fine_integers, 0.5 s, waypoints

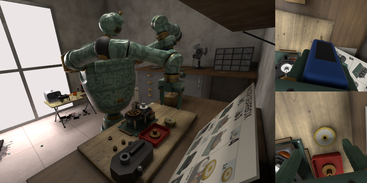R 538 59 131, -2 -1 -100, 98 20 -2, 76. L 434 180 321, 30 6 -95, 93 19 30, 42. Base. Camera 893 -401 390, -76 57 -31, 62 79 -6
53802,5914,13122,-19762,-24322,294,7574,43353,18022,32131,18520,22690,3559,4181,0,0,0

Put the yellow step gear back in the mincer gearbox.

54437,6153,9973,-19826,-24375,129,7574,43232,17963,32167,18528,22687,3562,3188,-6,-4,1
